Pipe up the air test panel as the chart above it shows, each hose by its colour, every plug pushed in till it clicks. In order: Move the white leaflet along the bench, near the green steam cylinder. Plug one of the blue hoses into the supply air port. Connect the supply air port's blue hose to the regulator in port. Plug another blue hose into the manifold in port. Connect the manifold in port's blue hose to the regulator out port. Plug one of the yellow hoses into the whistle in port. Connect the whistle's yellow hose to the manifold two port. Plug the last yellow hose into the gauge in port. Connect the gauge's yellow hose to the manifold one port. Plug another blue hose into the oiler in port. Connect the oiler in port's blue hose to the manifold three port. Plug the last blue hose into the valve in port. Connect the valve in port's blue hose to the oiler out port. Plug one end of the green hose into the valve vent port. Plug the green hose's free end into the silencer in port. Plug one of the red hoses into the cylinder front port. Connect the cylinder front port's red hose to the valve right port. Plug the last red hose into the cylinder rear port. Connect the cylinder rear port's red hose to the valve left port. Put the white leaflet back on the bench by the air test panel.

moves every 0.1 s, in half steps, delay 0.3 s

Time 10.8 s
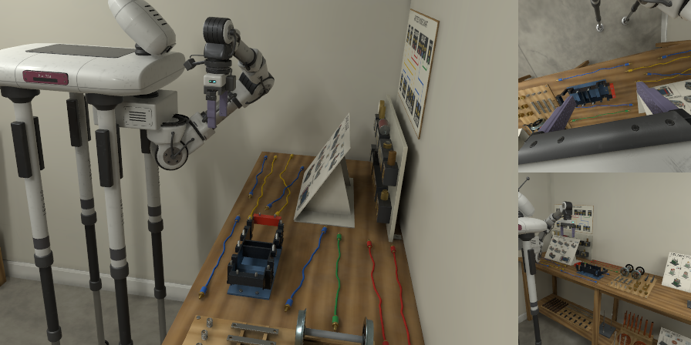C522 R477595566500600500516500599110e502581640

hold
R500496500
R500484500e500484500
R500466500e500466500
R500454500e499456498
R500448500e498456497
R500454500e499458498
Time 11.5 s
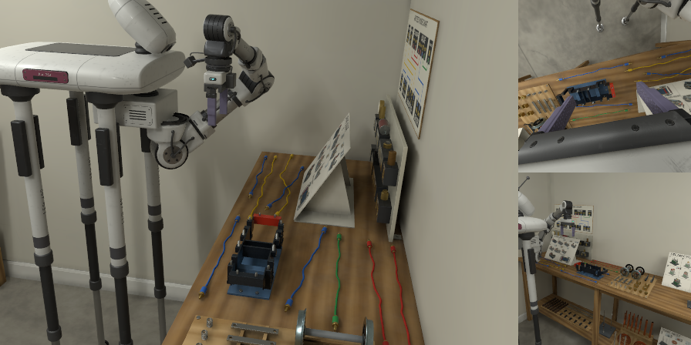C522 R477591566500600500516500599110e502578640

R500460500e500458500
R500460500e501458502
R500460500e500458500
R500460500e500460500
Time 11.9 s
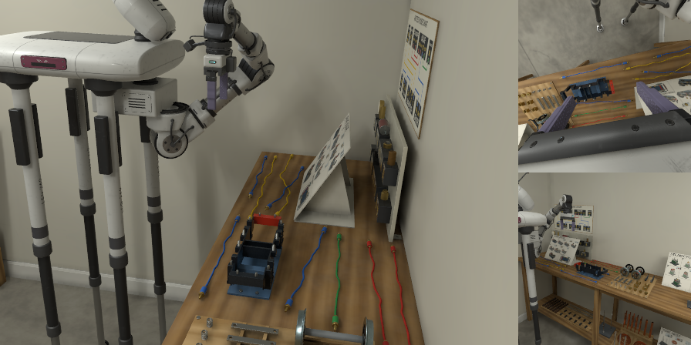C522 R477581566500600500516500599110e501568639

R500466500e501462502
R500478500e502470503
R500494500
hold
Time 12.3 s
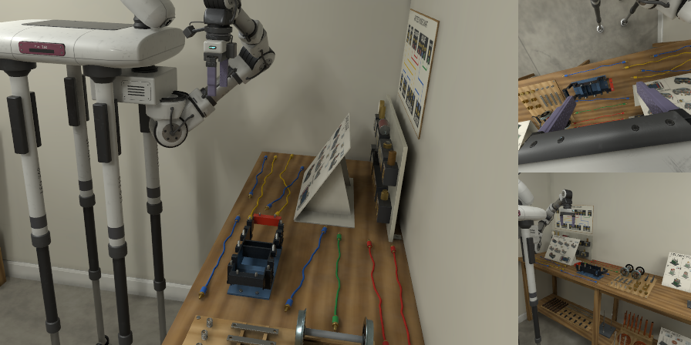C522 R477572566500600500516500599110e501559639

hold
hold
hold
B500501500
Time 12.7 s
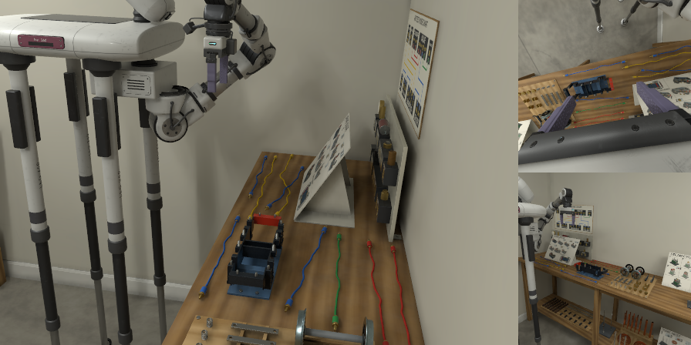C522 R477572566500600500516500599110e502558640

B502505500
B504511500
B507518500
B509523500
B511528500
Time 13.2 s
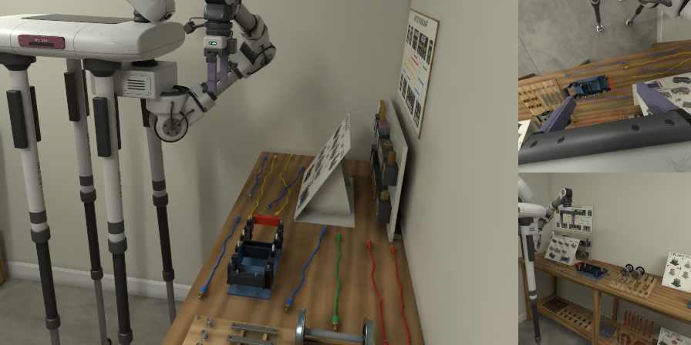C522 R478572568500600500516500599110e503558642

B512532500
B513536499
B514538499
B515540500
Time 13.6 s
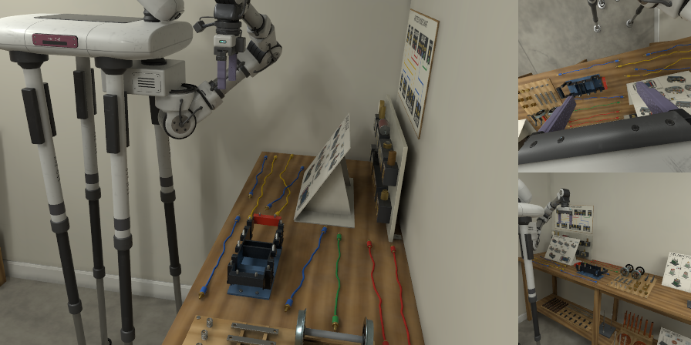C522 R484572579500600500516500599110e509558653

B516541500
B516542500
B516541500
B515540500
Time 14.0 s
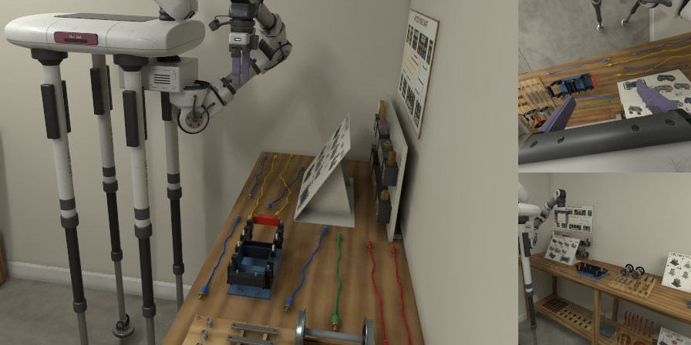C522 R495572597500600500516500599110e518558668

B514538499
B513534499
B512530500
B510526500
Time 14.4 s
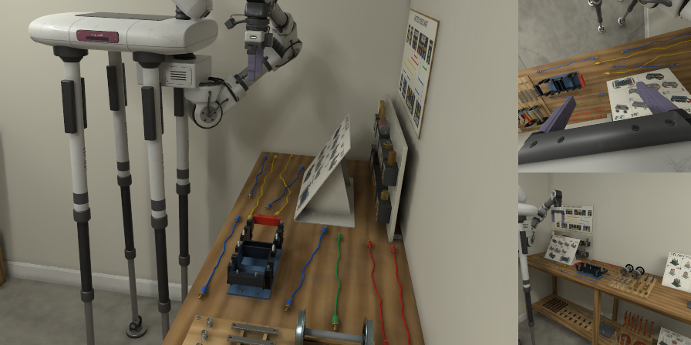C522 R503572611500600500516500599110e528558684

B508521500
B506515500
B503510500
hold
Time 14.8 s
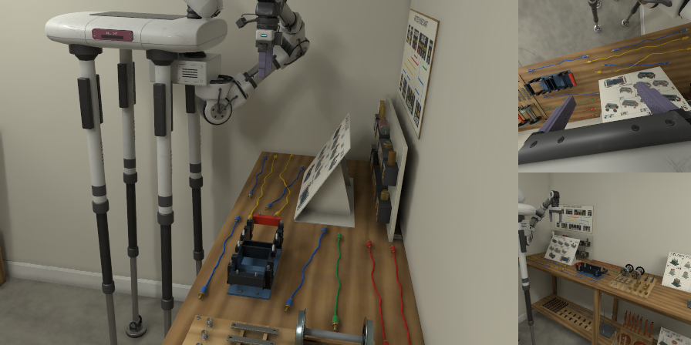C522 R509572621500600500517500599110e534558695

hold
hold
hold
hold
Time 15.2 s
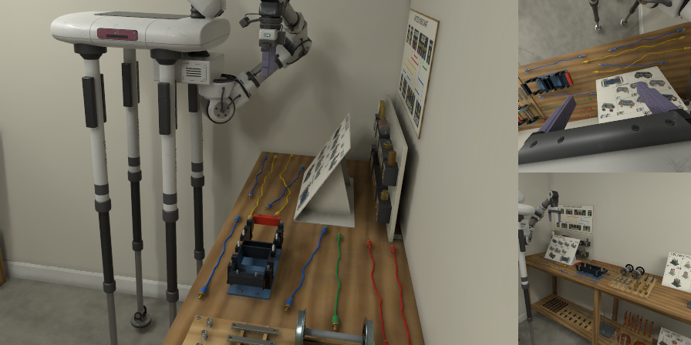C522 R510572624500600500517500599110e535558697

hold
hold
hold
R535500497495478513460
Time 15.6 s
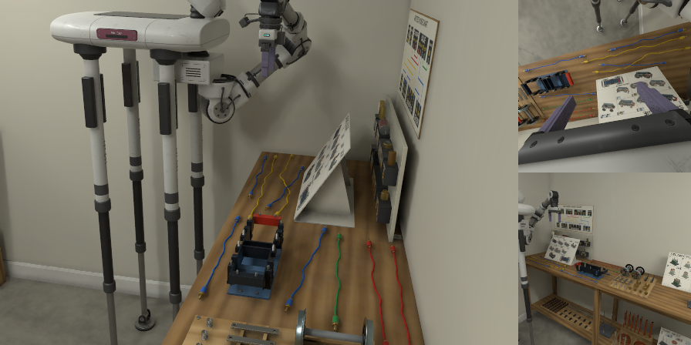C522 R510572623500600500517500599110e535558697

R570500495491454526460
R587504498489446530460
R585508499489448530500
R586512503492450530460e504526534
R588516507494450529500e503526532
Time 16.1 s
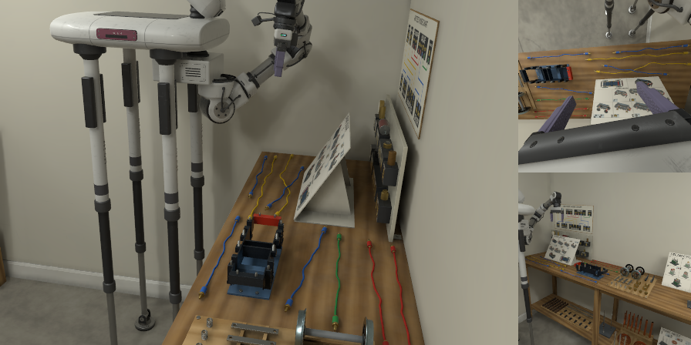C522 R522572623485599493490505599100e537562702

R589520511495448528500e506530530
R589526515496448530500e507532527
R589532518497450531500e507532527
R589538523499450530500
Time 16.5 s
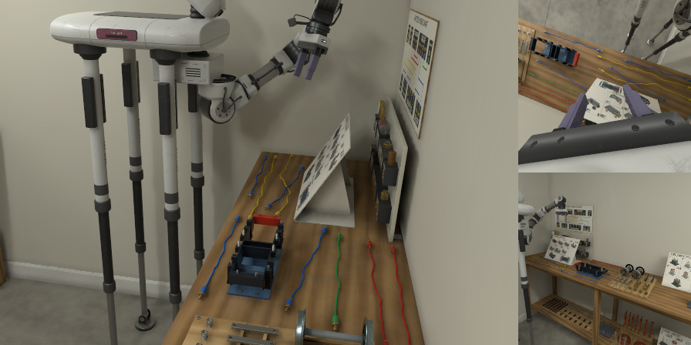C522 R541575624469593479452503588060e538569709

R587544527500450532500
R585548530501452533500
R583552534503454532500
R579556535504454529500
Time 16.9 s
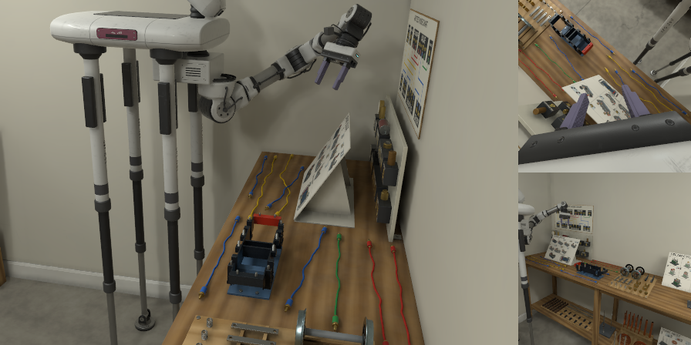C522 R560583629458584465424489564060e540577714

R574560536505454531500
R569562539505458531500e501534519
R555552532503466525500
R536538523503476518500
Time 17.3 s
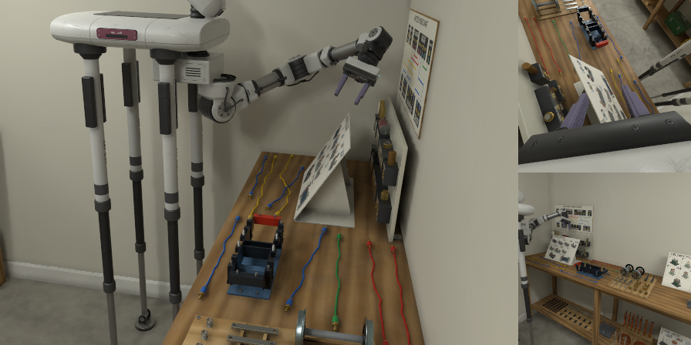C522 R577595636453573451412467534060e541585719

R523526515504484512500
R515518511503490508500
R509510506
R504504502500498500500
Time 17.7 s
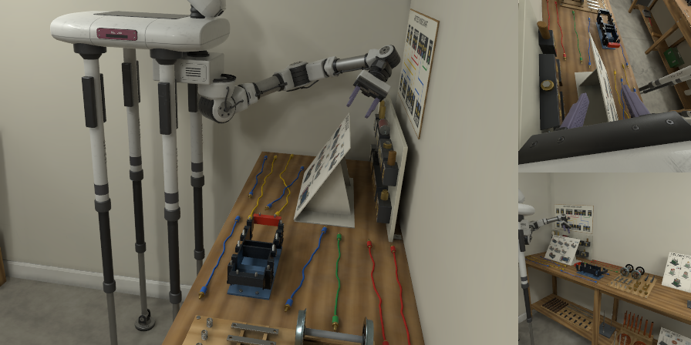C522 R586604642452567443414452516060e542591721

hold
hold
R493518505500502500500
R486536508
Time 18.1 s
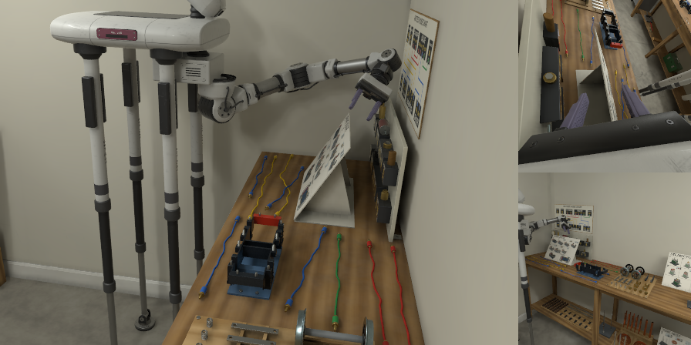C522 R587605643453567442414451514060e542591721

R481546504500502500500
R478546496
R478540486500502500500
R478534479
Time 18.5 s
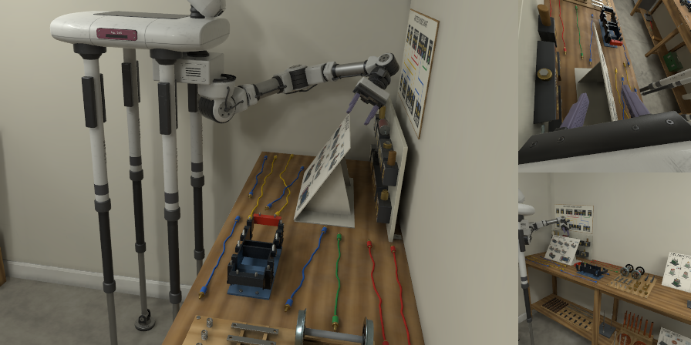C522 R585611644452567443414451515060e540595725

R478530476
R479526478
R486520483e496504505
R490514490e500498500
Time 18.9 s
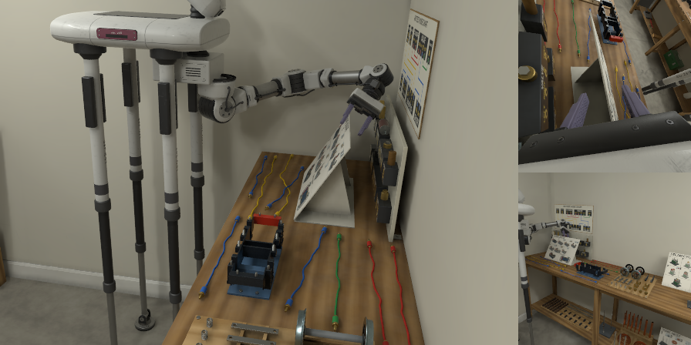C522 R580619639452567443414451515060e540599727

R495506493
hold
hold
R500500500500500500460
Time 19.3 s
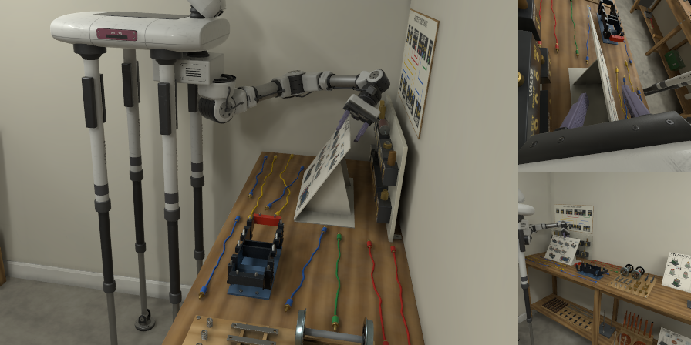C522 R578623637452567443414451515060e539599728

R500500500500500500460
R500500500500500500460
hold
R500500500500500500460
R500500500500500500460
R500500500500500500471
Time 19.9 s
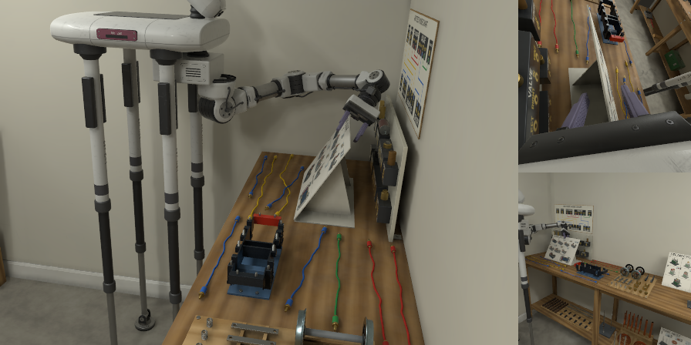C522 R578623637452567443414451515036e539599728

hold
hold
hold
hold
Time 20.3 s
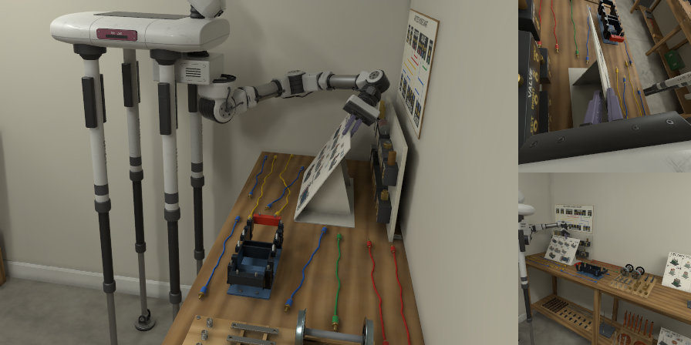C522 R578622637452567443414451515003e539599728

hold
R500494500
R500484500
R500466500
R500448500
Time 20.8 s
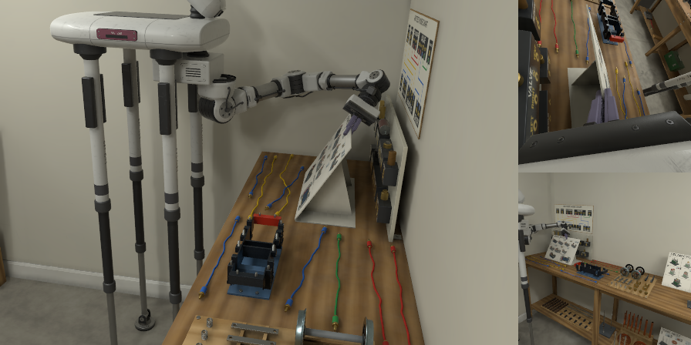C522 R578622637452567443414451515003e539599727

R500432500
R500422500
R500416500
R500418500e499456481
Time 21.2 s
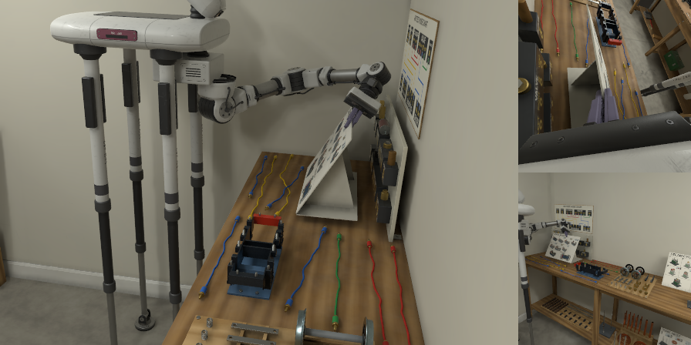C522 R578610637452567444414451515003e540594726

R500434500
R500450500
R500474500
hold
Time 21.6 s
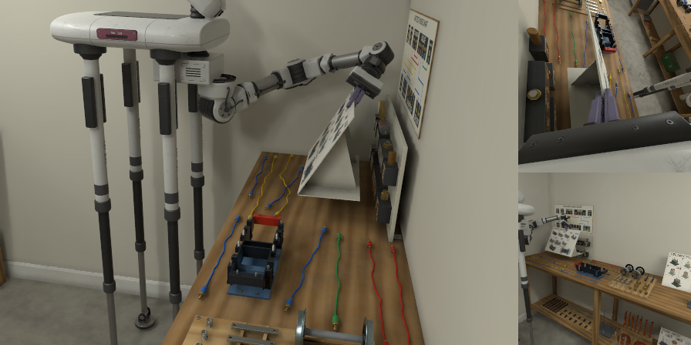C522 R578596637452567444414452515003e539586722

hold
R500498500
hold
R500498500501500502500 B499499500
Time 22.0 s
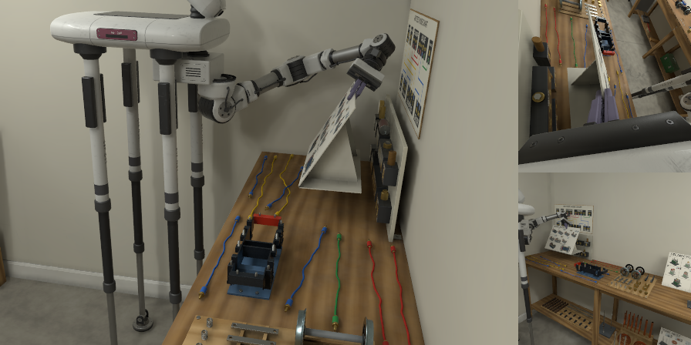C522 R578593637452567443414452516003e539585721

B499497500
B498494500
B497491500
B495489500
B494487500
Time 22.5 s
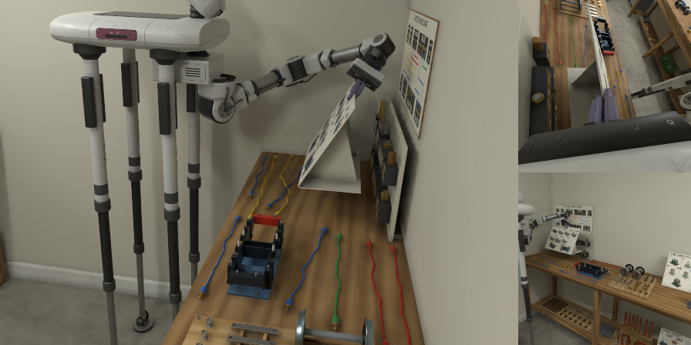C522 R577592636452567444414451515003e539584720

B494485500
B493483500
R500500500500500503500 B492481501
B491478501
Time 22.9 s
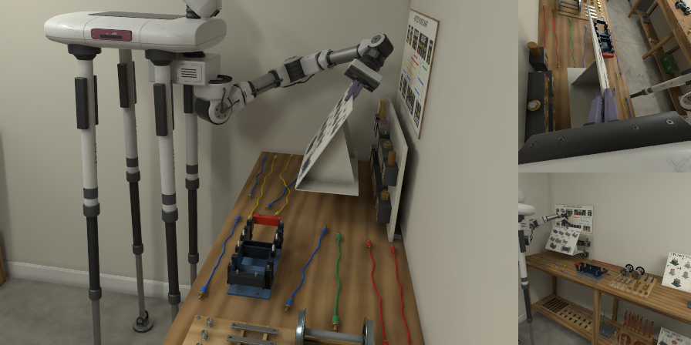C522 R574592631452567444414451515003e536584715

B490476500
R499498498 B489474500
B488473500
B488471500
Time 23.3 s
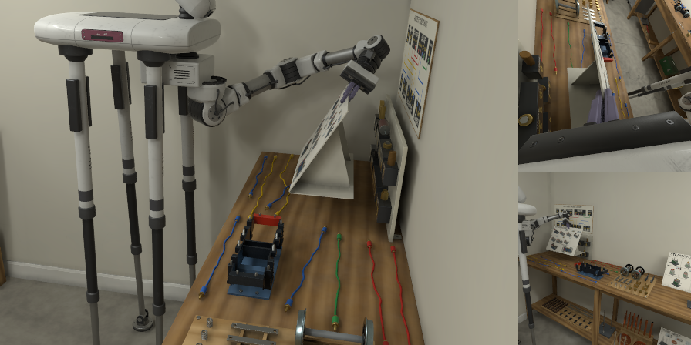C522 R569593623452567443414451515003e530585707

B487469500
B486467501
B486465501
B485463500
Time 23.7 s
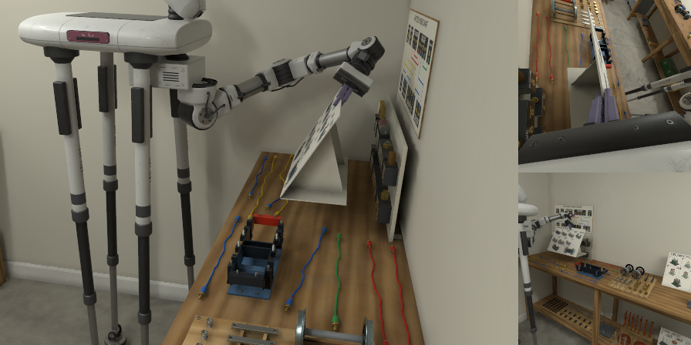C522 R561592611452567443414451515003e523585695

B484462500
B484461500
B483460501
B483459501
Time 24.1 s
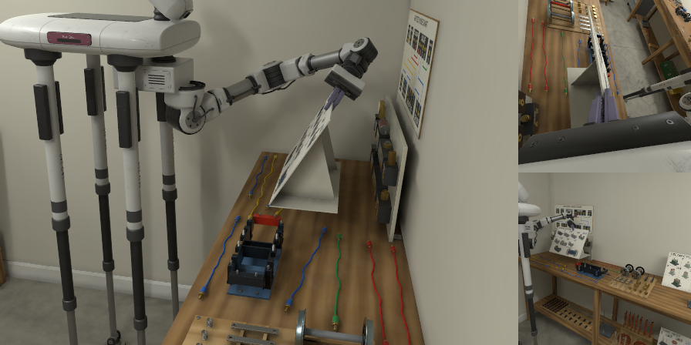C522 R553593597452567443414451515003e514585681

B482457501
B482456500
B481456500
B481455500
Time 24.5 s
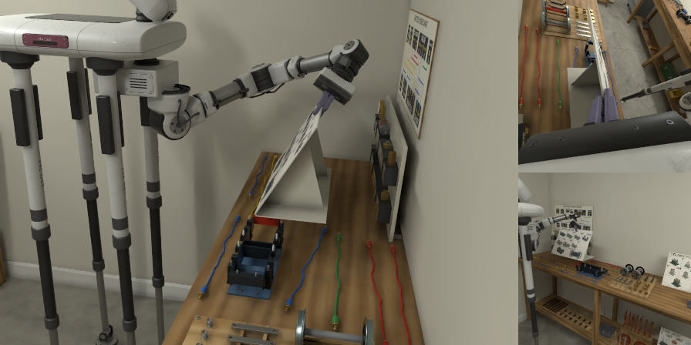C522 R541592579452567443414451515003e504585665

B481455501
B481454501
B481454500
B481453500
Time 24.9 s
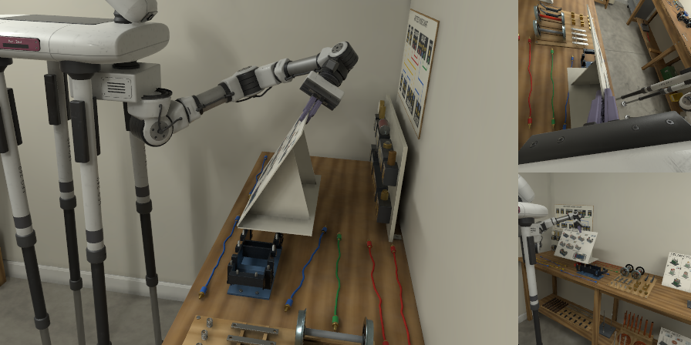C522 R531592563452567443414451515003e493585647

B481453501
B481454501
B481454500
B480454500
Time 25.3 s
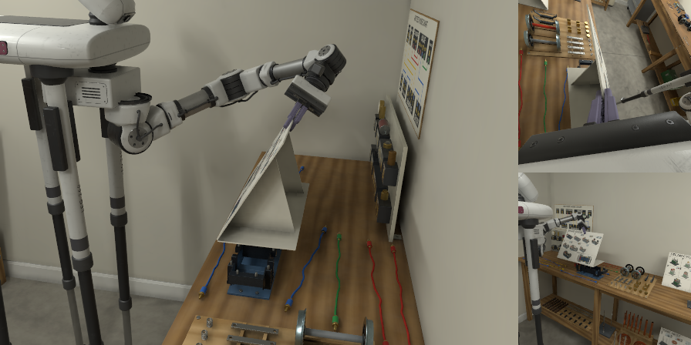C522 R520592545452567443414451515003e481585629

B481454501
B481455501
B482456500
B482456500
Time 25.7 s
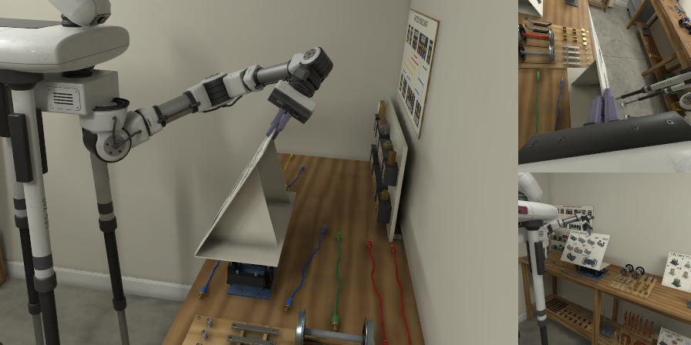C522 R508592526452567443414451515003e470585610

B482457501
B482458501
B483459500
B484461500
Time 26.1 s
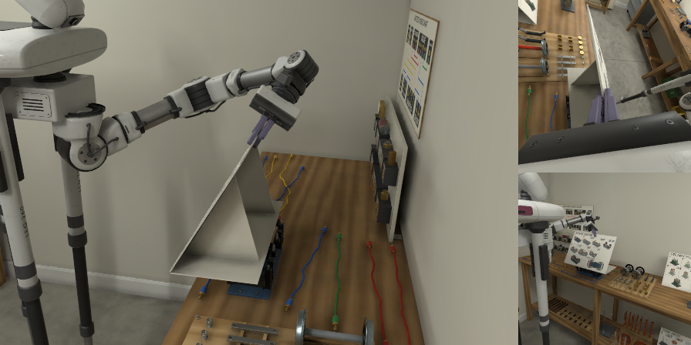C522 R497593507452567443414451515003e459585593

B484462500
B484463501
B485465501
B486467500
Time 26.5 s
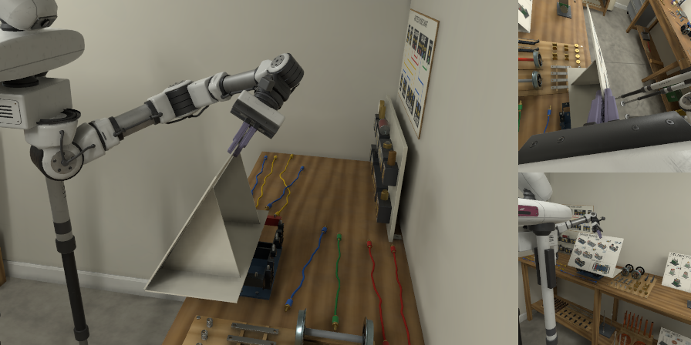C522 R488593493452567443414451515003e449585577

B487468500
B488469500
B488471500
B489474500
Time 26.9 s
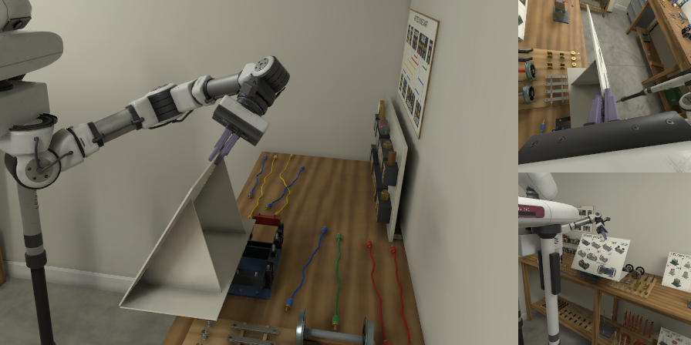C522 R480592480452567443414451514003e441585564

B490476501
B491478501
B491480500
B492482500
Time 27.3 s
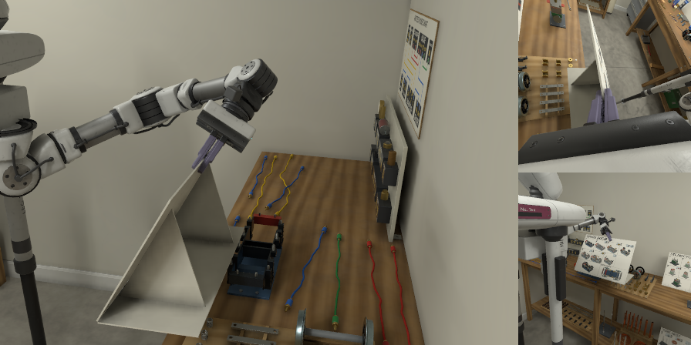C522 R473592469452567443414451514003e434585553

B494484500
B495486500
B495489500
B496491500
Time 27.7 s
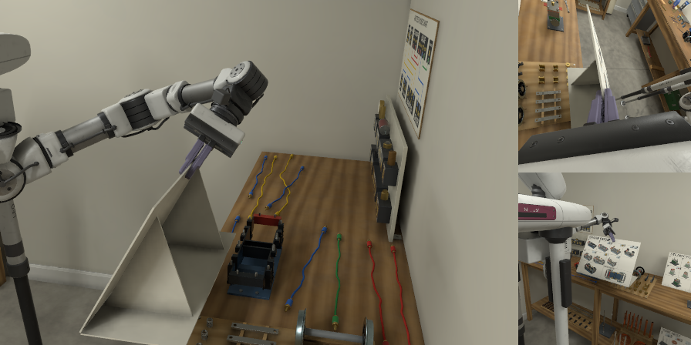C522 R469592462452567443414451514003e429585546

B497494500
B498496500
hold
hold
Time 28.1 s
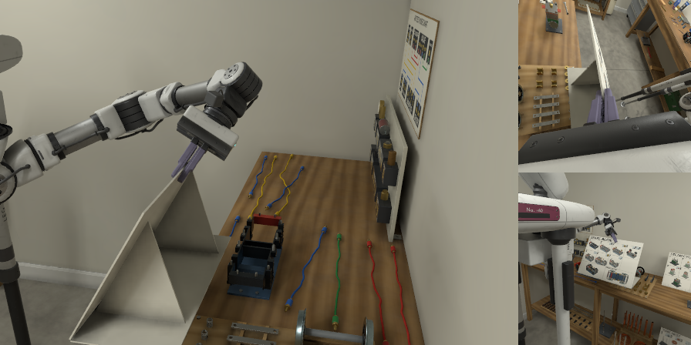C522 R466592458452567443414451514003e427585542

hold
R493496490498492501500
R485492479498484501500
R475488468497476502500
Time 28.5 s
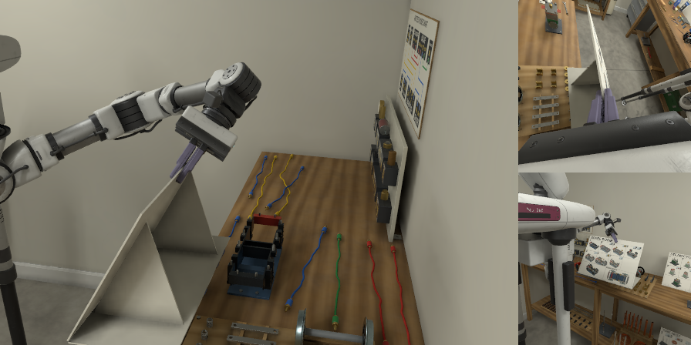C522 R466592458453567442414451514003e427585542

R472484461496470501500
R472484454496468501500
R475484451496468501500
R482484447496468501500
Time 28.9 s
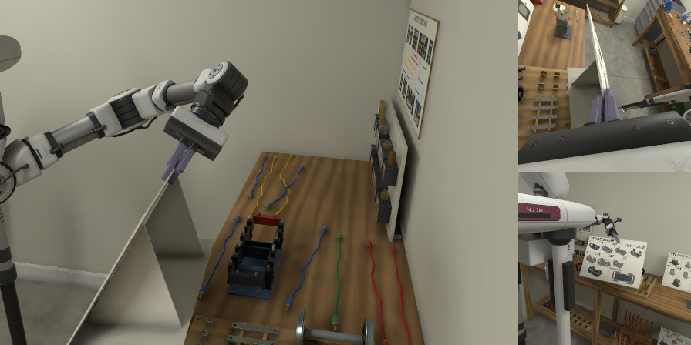C522 R461590450465564432413451498003e422583548

R485484444497468500500e487486506
R490484441497470500500e496490498
R493484439496470501500e504494492
R499486437497470500500e510494486
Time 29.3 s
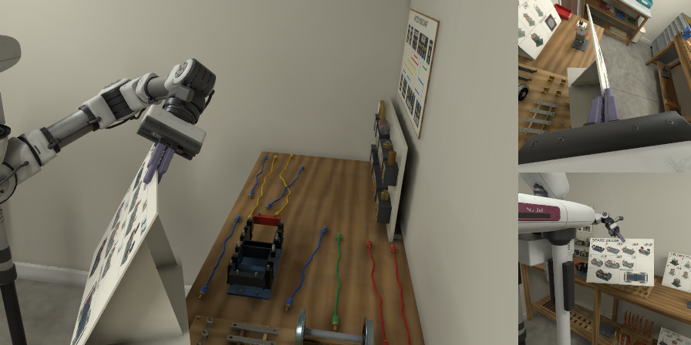C522 R458588440481562424415451481003e417579552

R503486434500470500500e516488474
R507488434501470502500e520486466
R512490433498470501500e523484459
R515490431498472501500e522480455
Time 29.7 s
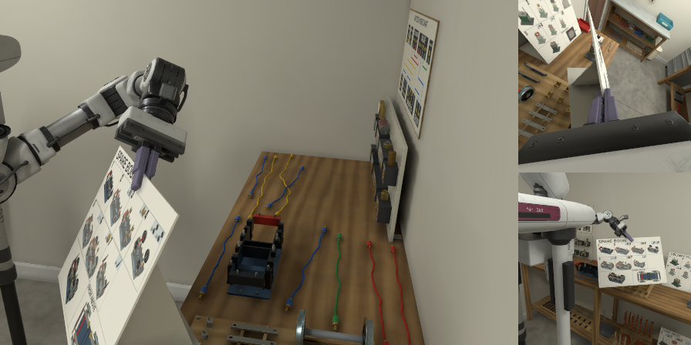C522 R457585426500561421421451462003e418577548

R519492430500472500500e522476445
R523494428500470500500e523476439
R524498427500470500500e526480433
R529500426498470501500e529484426
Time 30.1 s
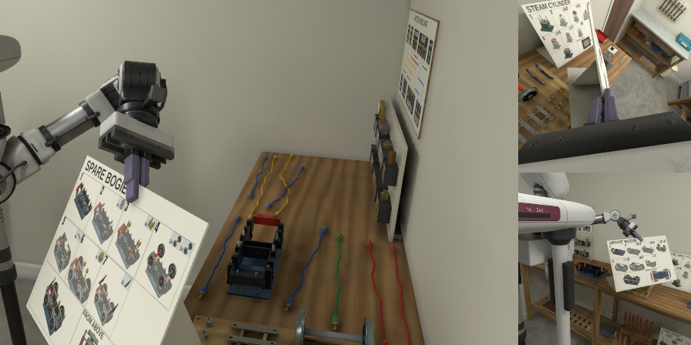C522 R461583411518561423432451445003e423572538

R533504425498470501500e531494419
R533508423500470500500e537508410
R534514420500470500500e543526401
R536524419500470503500e545544394
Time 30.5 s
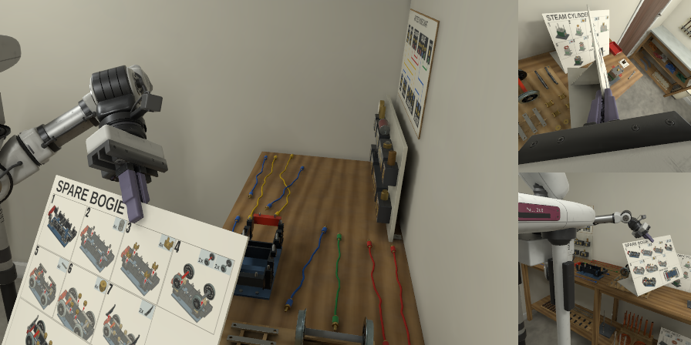C522 R467584395535561429446451431003e428568523

R535534421500472503500e543558391
R528548429501474504500e530554400
R518562438502476506500e515536414
R503576456503478508500
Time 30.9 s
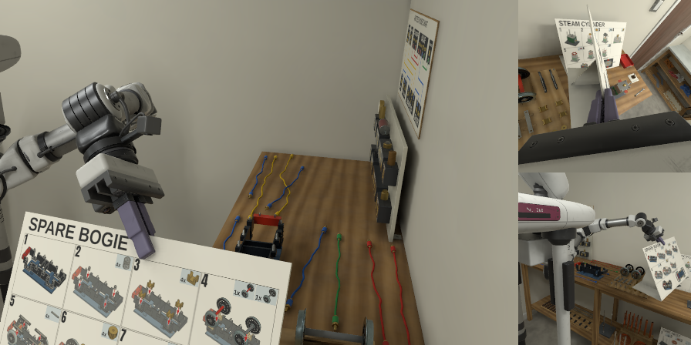C522 R474589378550561439463451421003e437576500

R490582473501480509500
R485580489501486509500
R484572499502490506500
R490560502
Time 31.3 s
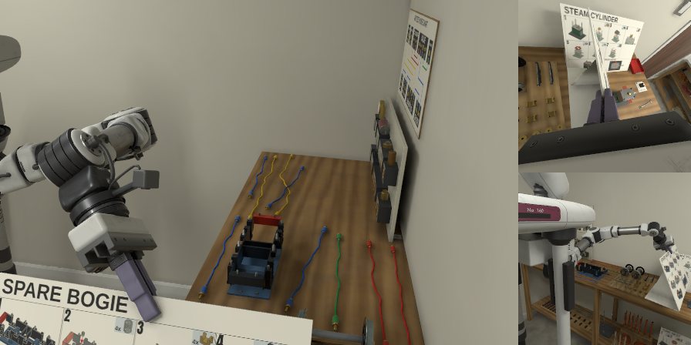C522 R476604368557565449480451415003e439582486

R494550502
R501536502
R500524500
R498514501
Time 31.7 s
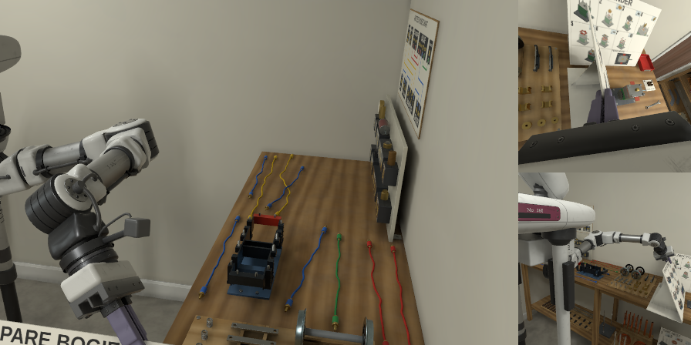C522 R474618368557567453485451414003e441587485

R498508501
R500504500
hold
hold
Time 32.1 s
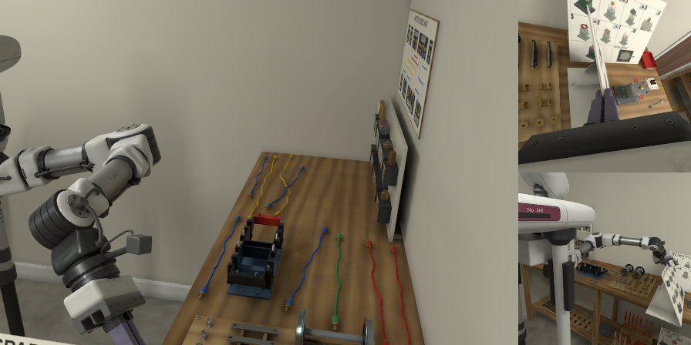C522 R474622368557567452486451414003e441589485

R499506498500500497540
R499506498500500497540
R496500501502500499540
R489492508502500499540
R480478517500500497540
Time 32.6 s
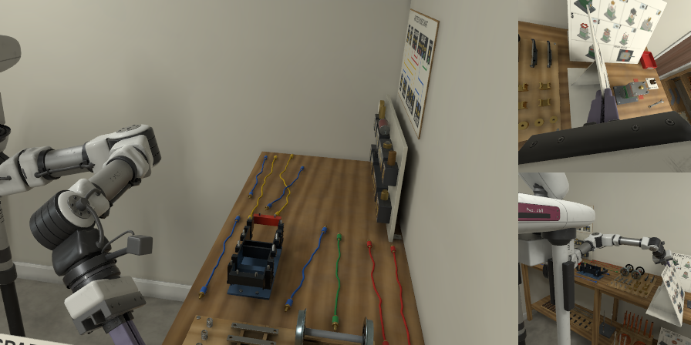C522 R474622368557567452485451414003e441589485

R475466523500500497535
R475462523
R477460519
R483448514
